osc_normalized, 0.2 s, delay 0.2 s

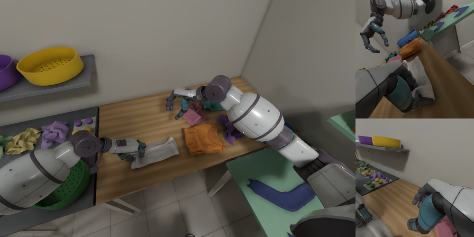R 610 -44 180, -13 43 -89, 87 48 10, 43, tips 21 26 154, 30 90 154, 6 90 155. L 471 166 27, 4 -8 -100, -31 95 -9, 27, tips 21 -35 153, 30 -81 155, 6 -84 154. Base. Head -7 51. Camera 156 -10 694, 62 -8 -78, -12 -99 0

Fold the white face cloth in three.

[0.000, 0.000, 0.000, 0.000, 0.000, 0.000, 0.27, 0.000, 0.000, 0.000, 0.000, 0.000, 0.000, 0.000, 0.000, 0.000, 0.000, 0.000, 0.000, 0.000, 0.000, 0.000, 0.78, 0.000, -0.019, 0.000, 0.000, 0.022, 0.001, 0.000, 0.020, 0.000, 0.000, 0.000, 0.000, 0.000, 0.000]
